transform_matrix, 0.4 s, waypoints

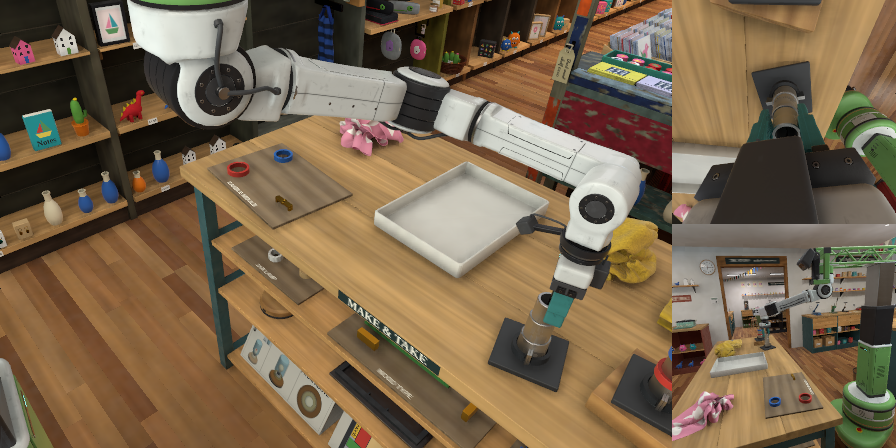R 756 -355 127, 0 0 -100, -89 -45 0, 38. Base. Camera 86 -628 757, 48 63 -61, 82 -58 4
matrix: 0.448 -0.894 -0.001 0.756 -0.894 -0.448 0.002 -0.355 -0.003 0.000 -1.000 0.127; gripper: 0.038
base: 0.000 0.000 0.000

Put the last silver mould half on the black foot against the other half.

matrix: 0.448 -0.894 0.004 0.756 -0.894 -0.448 0.001 -0.355 0.001 -0.004 -1.000 0.127; gripper: 0.056
